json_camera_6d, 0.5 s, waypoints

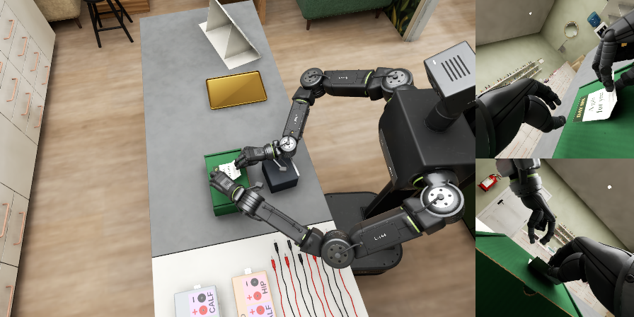R 5 32 1191, -67 50 55, -71 -24 -66, 0, tips 12 37 104, 19 45 105, 5 45 104, -9 36 47, -18 35 43. L -72 82 1141, -35 12 93, 64 75 14, 20, tips 13 -23 104, 20 -55 105, 5 -56 105, -8 -34 56, -18 -33 50. Base. Camera 1156, -4 -50 -86
{"right": {"position": [0.005, 0.032, 1.191], "rotation": [0.201, 0.835, -0.512, -0.711, -0.235, -0.662], "gripper": 0.000, "thumb": [0.012, 0.037, 0.104], "index": [0.019, 0.045, 0.105], "middle": [0.005, 0.045, 0.104], "ring": [-0.009, 0.036, 0.047], "little": [-0.018, 0.035, 0.043]}, "left": {"position": [-0.072, 0.082, 1.141], "rotation": [0.681, -0.648, 0.342, 0.644, 0.752, 0.142], "gripper": 0.020, "thumb": [0.013, -0.023, 0.104], "index": [0.020, -0.055, 0.105], "middle": [0.005, -0.056, 0.105], "ring": [-0.008, -0.034, 0.056], "little": [-0.018, -0.033, 0.050]}, "base": [0.000, 0.000, 0.000]}

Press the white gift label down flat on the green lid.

{"right": {"position": [0.005, 0.033, 1.191], "rotation": [0.202, 0.835, -0.511, -0.707, -0.237, -0.666], "gripper": 0.000, "thumb": [0.014, 0.047, 0.100], "index": [0.018, 0.038, 0.102], "middle": [0.004, 0.039, 0.101], "ring": [-0.009, 0.035, 0.047], "little": [-0.018, 0.034, 0.043]}, "left": {"position": [-0.097, 0.047, 1.190], "rotation": [0.681, -0.649, 0.341, 0.647, 0.750, 0.135], "gripper": 0.020, "thumb": [0.013, -0.023, 0.105], "index": [0.020, -0.056, 0.105], "middle": [0.005, -0.056, 0.105], "ring": [-0.008, -0.034, 0.056], "little": [-0.018, -0.033, 0.050]}, "base": [0.000, 0.000, 0.000]}
